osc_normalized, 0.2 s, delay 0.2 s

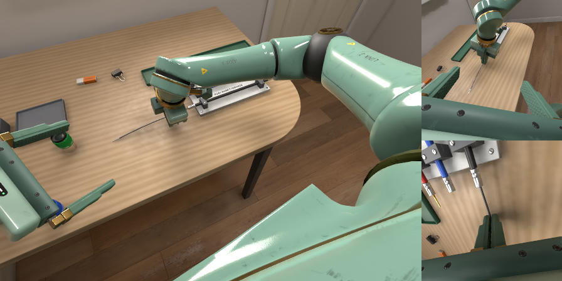R 550 -149 823, 38 2 -92, -92 12 -38, 2. L 399 47 997, 38 -80 -46, -88 -17 -43, 110. Camera 150 -37 1300, 46 -29 -84, -54 -84 0

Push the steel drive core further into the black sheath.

[-0.009, -0.086, 0.007, 0.000, 0.000, 0.000, 1.00, 0.000, -0.001, 0.000, 0.000, 0.000, 0.000, -1.00]
